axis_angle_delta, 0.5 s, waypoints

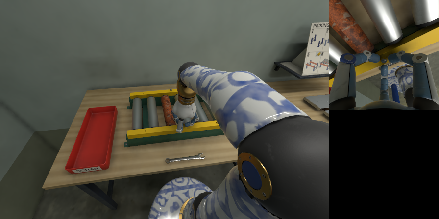R 370 12 99, -1 1 -100, -86 -51 0, 22, tips 0 -19 133, 16 9 133, -16 10 133. Base. Camera 21 139 557, 71 -10 -70, -14 -99 0

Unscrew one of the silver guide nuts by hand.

position: 0.0 0.0 -0.3; gripper: 2.1; thumb: 0.0 0.1 0.0; index: 0.0 0.0 0.0; middle: 0.0 0.0 0.0
base: 0.0 0.0 0.0
